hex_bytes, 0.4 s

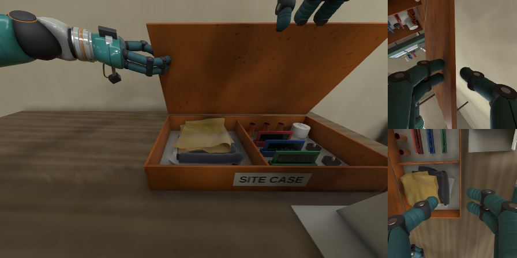R 134 -53 219, 0 100 6, 0 6 -100, 41, tips 0 -29 146, 12 28 146, -12 29 147. L -83 -1 394, 89 14 43, -32 -50 81, 22, tips 0 20 146, 12 -19 147, -12 -20 147. Base. Head 0 28. Camera 269, 0 47 88, 100 0 0

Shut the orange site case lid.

800800800800800800AD68008008008008008008008008008096C07938847F4980D6080080080080080080080080F7FA800800800800800
